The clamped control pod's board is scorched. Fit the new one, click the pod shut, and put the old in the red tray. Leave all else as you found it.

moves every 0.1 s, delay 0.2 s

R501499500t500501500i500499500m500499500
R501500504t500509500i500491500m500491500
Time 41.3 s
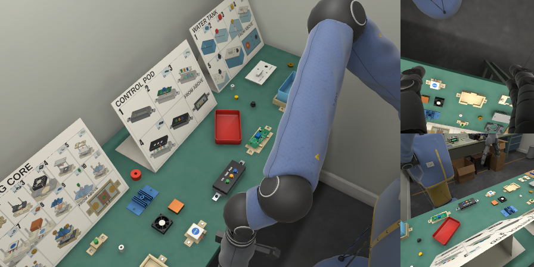C548 R520715335501600500463500407152t500408677i515590678m485590678e575610431

R502501511500499500500t500512500i500488500m500488500
R502502521500496500500t500511499i500489499m500489499
R502503530500493500500t500508499i500490499m500490499
R503505539500488500500t500507500i500489500m500489500
R503506546500483500500t500506500i500488500m500488500e510494538
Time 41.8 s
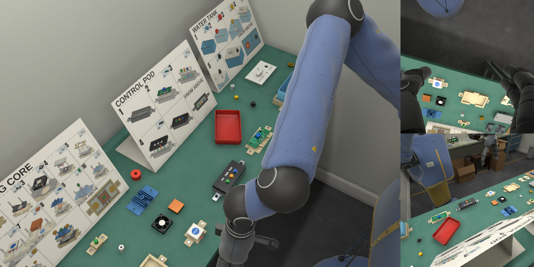C548 R521716342501600500467500406133t500421677i515577678m485577678e575610436

R503506549500480500500t500506500i500488500m500488500
R503506550500479500500t500507500i500488500m500488500
R503506550501479500500t500508500i500488500m500488500
R503507550501479500500t500508500i500488500m500488500e516494535
R503506549501479500500t500509500i500488500m500488500e518494534
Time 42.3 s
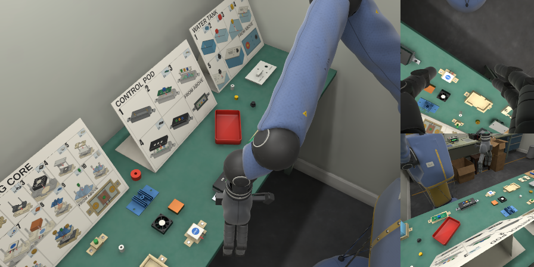C548 R522721370501600500505500400102t500433677i515557678m485557678e582607461

R503506550501478500500t500509500i500495500m500495500e517496534
R502507550501478500500t500510500i500495500m500495500e517498533
R502507549500479500500t500510500i500497500m500497500e518498532
R503507549500479500500t500510500e519498531
R503507549501479500500t500503500i500496500m500496500e518499529
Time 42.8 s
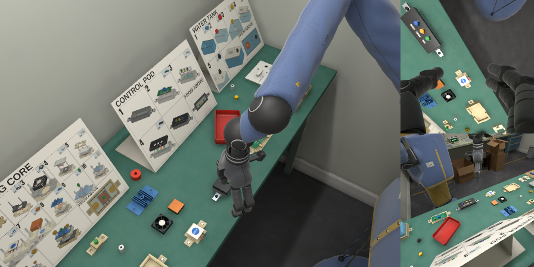C548 R523725394500600500540500408080t500445677i515547678m485547678e590605476

R502509549501479500500t500513498i500488498m500488498e517501527
R502512548501479500500t500505500i500497500m500497500e516502527
R502517545501480501500t500515498i500492499m500492499e513505525
R503522541501482501500t500496501i500506501m500506501e509508523
R502526533501487500500e503511519
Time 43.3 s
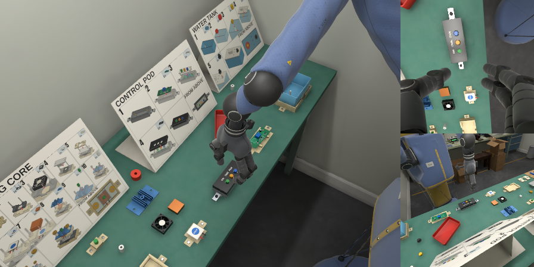C548 R524730421500600499572499431059t500458676i515539677m485539677e600604492

R501527522501493500500e496513515
R501525512501497500500e493514510
R501519504e493511506
R501511500e495507503
hold
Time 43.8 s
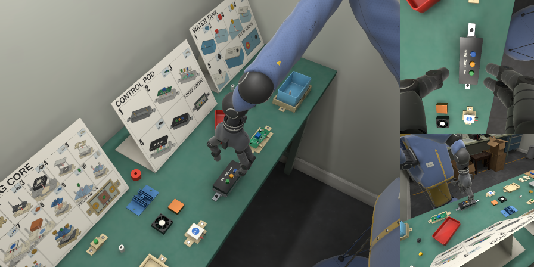C548 R524744435500600500583500444067t500454677i515544678m485544678e601610501

hold
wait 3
R501498498
hold
hold
R500500498
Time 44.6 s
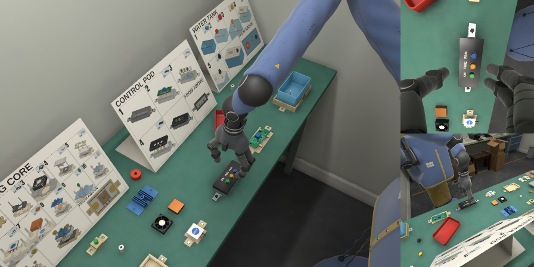C548 R525746435500600500583500444067t500454677i515544678m485544678e600611501

R502503497
R504508497
R505513497
R504518498
R502520499
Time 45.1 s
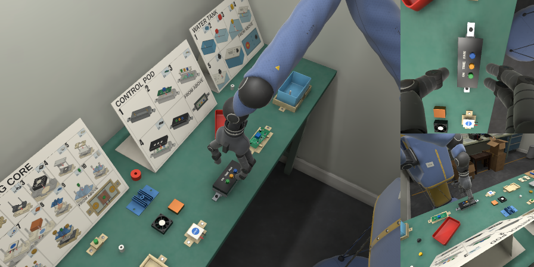C548 R525748434500600500583500444068t500454677i515544678m485544678e599612501

R501519499e490511502
R501515499e492508501
R501510498
R501507499
R500505499
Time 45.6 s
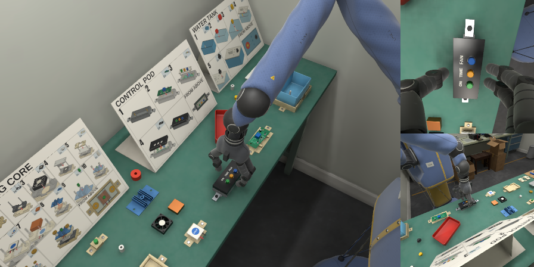C548 R526758434500600500583500444068t500454677i515544678m485544678e595617502

R500503499
hold
hold
hold
Rt500505500i500495500m500495500
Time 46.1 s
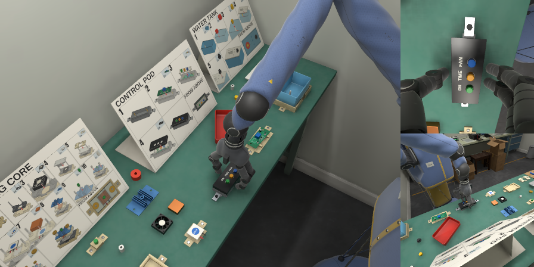C548 R526761434500600500583500444068t500454677i515544678m485544678e593619502

hold
Rt500505500i500495500m500495500
Rt500505500i500495500m500495500
Rt500505500i500495500m500495500
Rt500501500i500495500m500495500
Ri500495500m500495500
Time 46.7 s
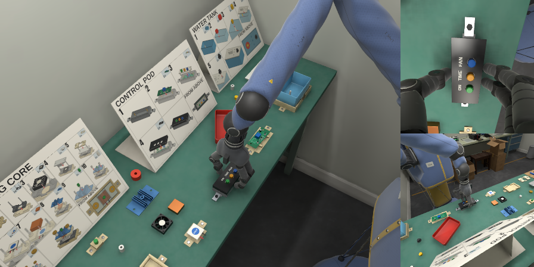C548 R526761434500600500583500444055t500460677i515538678m485538678e593619502

Rt500513497i500492498m500492498
Rt500526493i500483496m500483496
Rt500535488i500476493m500476493
R500497499i500476493m500476493
R501495499t500534487i500474492m500474492
R501493499t500533488
R501491499
